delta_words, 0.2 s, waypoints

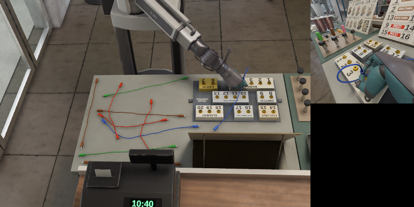R 306 1444 1335, 55 75 37, 43 12 -90, 0, tips 17 38 104, 19 58 103, 7 34 83, -8 31 75, -17 31 66. Base. Camera 1484, -7 76 64, 100 9 0

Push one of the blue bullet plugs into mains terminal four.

R up 5 near 1 tipaway 0 open 1t503522483i505479483m500498496r500499496l501499496 B500500500
